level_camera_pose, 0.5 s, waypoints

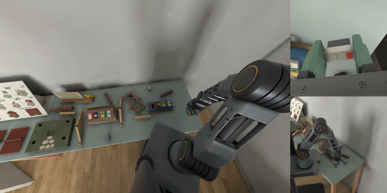R 337 672 257, -1 100 -1, 53 -1 -85, 43. Base. Head 24 61. Camera 775, 0 87 49, 100 0 0
R584668314499600499553499415043 B500500500 E500500

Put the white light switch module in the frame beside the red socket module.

R567666320500600498591500460033
